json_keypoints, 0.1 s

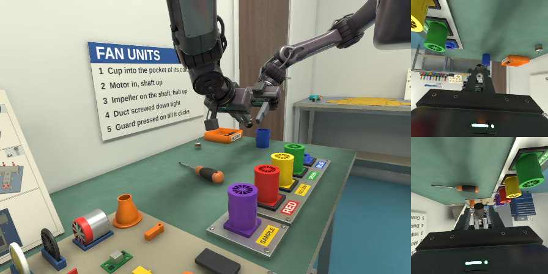R 420 -14 147, 0 82 -57, -100 0 0, 42. L 420 35 157, 0 -82 -58, 100 0 0, 14. Base. Camera 115 636 281, 57 -78 -25, -81 -58 -4
{"right": {"points": [419.7, -112.2, 216.0, 450.5, -13.7, 147.4, 388.6, -13.8, 147.4]}, "left": {"points": [420.4, 132.9, 226.6, 436.7, 34.8, 157.3, 403.0, 34.9, 157.4]}, "base": [0.0, 0.0, 0.000]}

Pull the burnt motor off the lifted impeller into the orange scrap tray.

{"right": {"points": [419.4, -100.5, 209.5, 450.4, -2.2, 140.8, 388.4, -2.2, 140.7]}, "left": {"points": [420.2, 132.9, 226.7, 433.1, 34.8, 157.5, 406.3, 34.9, 157.6]}, "base": [-0.1, -0.1, 0.000]}
